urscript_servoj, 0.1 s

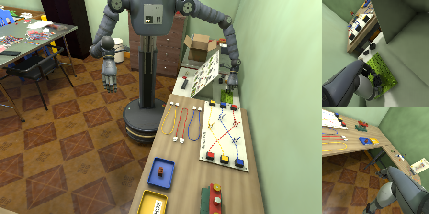R joints 11 30 -7 121 23 -90 21, 497 -268 261, 0 0 -100, 100 0 0, 96, tips 15 -12 123, 21 106 124, 4 106 125, -13 107 122, -28 104 102. L joints -1 76 -53 64 -6 26 60, 327 603 32, 2 12 -99, -88 47 4, 15, tips 15 -26 124, 16 -67 126, 6 -45 62, -10 -43 56, -22 -42 50. Torso joints 795. Base. Camera 1345 -195 845, -72 18 -67, 18 98 7
servoj([0.1974, 0.5161, -0.1288, 2.1181, 0.3958, -1.5628, 0.3594]) # right
rq_move(0) # right
set_thumb([0.015, -0.012, 0.123]) # right
set_index([0.021, 0.106, 0.124]) # right
set_middle([0.004, 0.106, 0.125]) # right
set_ring([-0.013, 0.107, 0.122]) # right
set_little([-0.028, 0.104, 0.102]) # right
servoj([-0.0153, 1.3275, -0.9285, 1.1088, -0.1088, 0.4512, 1.0547]) # left
rq_move(215) # left
set_thumb([0.015, -0.026, 0.124]) # left
set_index([0.016, -0.067, 0.126]) # left
set_middle([0.006, -0.045, 0.062]) # left
set_ring([-0.010, -0.043, 0.056]) # left
set_little([-0.022, -0.042, 0.050]) # left
set_torso([0.795])
set_base([0.000, 0.000, 0.0000])

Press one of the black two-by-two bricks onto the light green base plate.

servoj([-0.0052, 1.3186, -0.9335, 1.0959, -0.1189, 0.4551, 1.0602]) # left
rq_move(254) # left
set_thumb([0.016, -0.041, 0.119]) # left
set_index([0.017, -0.051, 0.121]) # left
set_ring([-0.011, -0.043, 0.056]) # left
set_base([0.000, 0.000, 0.0002])
